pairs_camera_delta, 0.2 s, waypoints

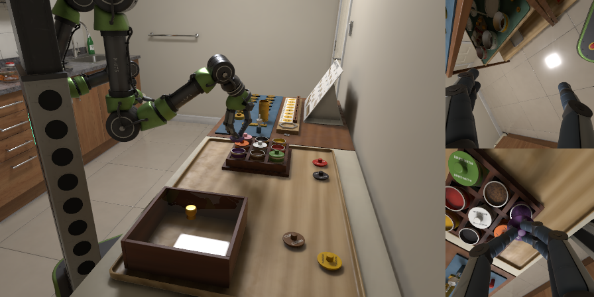R 53 -54 1091, -1 92 40, -86 20 -48, 3, tips 0 -11 145, 12 9 147, -12 10 146. L -354 -158 1497, 46 63 62, -69 70 -20, 126, tips 0 75 145, 12 -74 147, -12 -74 147. Base. Camera 510, 1 -92 -40

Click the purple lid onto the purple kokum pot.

R: position x=+1 y=+3 z=-1 rotation rx=-0.1 ry=+0.1 rz=+0.0 grip=-3 thumb thumb_x=+0 thumb_y=+8 thumb_z=-3 index index_x=+0 index_y=-7 index_z=-3 middle middle_x=+0 middle_y=-4 middle_z=-1 | base forward=+0 left=+0 turn_left=+0.0
